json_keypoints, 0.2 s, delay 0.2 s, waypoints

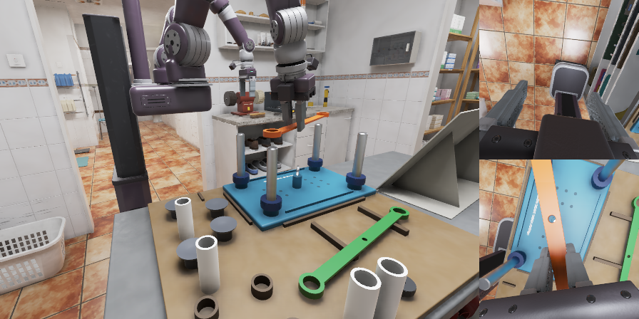R 268 -419 1085, 23 11 -97, 46 -89 0, 23. L 439 180 1137, 0 0 -100, 0 -100 0, 94. Base. Camera -108 -884 1192, 40 86 -32, 90 -43 -2
{"right": {"points": [241.1, -433.0, 1201.1, 258.4, -400.2, 1084.9, 278.3, -438.4, 1085.1]}, "left": {"points": [438.9, 180.2, 1256.6, 438.7, 123.3, 1136.5, 438.7, 237.3, 1136.6]}, "base": [0.0, 0.0, 0.000]}

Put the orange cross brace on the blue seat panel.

{"right": {"points": [241.4, -428.0, 1191.3, 263.3, -404.8, 1075.2, 273.1, -422.2, 1075.3]}, "left": {"points": [438.4, 179.7, 1256.8, 438.3, 122.7, 1136.8, 438.3, 236.7, 1136.7]}, "base": [-0.1, 0.1, 0.000]}
